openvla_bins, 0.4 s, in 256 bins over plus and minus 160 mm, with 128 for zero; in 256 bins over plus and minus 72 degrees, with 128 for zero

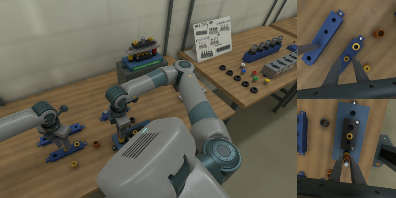R -133 170 876, -5 69 72, 52 64 -57, 23. L -409 229 872, -5 69 72, 97 21 -13, 37. Base. Camera 862, 5 -69 -72

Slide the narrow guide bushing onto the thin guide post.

128 128 128 128 128 128 66 127 136 136 128 127 127 73 128 128 128
